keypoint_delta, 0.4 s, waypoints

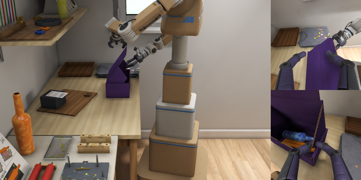R -72 701 2054, -81 45 -38, -41 2 91, 0, tips 0 -9 146, 0 6 145. L -124 531 1968, -1 66 75, 100 3 -1, 56, tips 0 37 146, 0 -36 147. Base. Camera 833, 0 40 92, 100 1 0

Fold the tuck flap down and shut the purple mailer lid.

R499502500503500498502500498t500523486i500484494 L538529526484508500477489500t500499500i500500501 B500500500
